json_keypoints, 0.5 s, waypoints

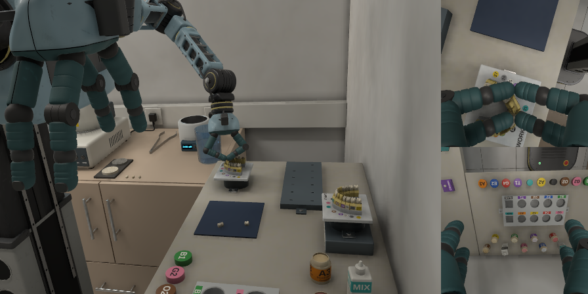R 341 -359 375, 0 0 -100, 0 100 0, 112, tips 19 -66 131, 19 66 131, -19 66 131, -19 -66 131. L 308 274 71, 10 -36 -93, -96 -28 0, 0, tips 19 7 109, 19 -8 109, -19 -9 109, -19 8 109. Base. Camera 541 -655 489, -24 90 -36, 97 23 -8
{"right": {"points": [341.1, -359.4, 494.7, 340.8, -425.0, 374.6, 341.0, -293.3, 374.9], "thumb": [18.6, -65.9, 131.1], "index": [18.6, 65.7, 131.2], "middle": [-18.6, 65.7, 131.2], "ring": [-18.6, -65.8, 131.2]}, "left": {"points": [296.0, 317.2, 182.9, 298.3, 271.5, 71.5, 317.5, 277.0, 71.4], "thumb": [18.6, 7.2, 108.6], "index": [18.6, -7.6, 108.6], "middle": [-18.6, -8.7, 108.8], "ring": [-18.6, 8.0, 108.9]}, "base": [0.0, 0.0, 0.000]}

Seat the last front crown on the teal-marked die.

{"right": {"points": [341.0, -359.5, 494.7, 340.8, -425.2, 374.6, 340.9, -293.5, 374.8], "thumb": [18.6, -65.8, 131.2], "ring": [-18.6, -65.7, 131.2]}, "left": {"points": [296.9, 317.0, 178.7, 298.2, 271.1, 67.4, 317.4, 276.6, 67.2], "thumb": [18.6, 7.5, 108.1], "index": [18.6, -7.3, 108.2], "middle": [-18.6, -8.4, 108.0], "ring": [-18.6, 7.5, 108.1]}, "base": [-0.1, 0.2, 0.000]}
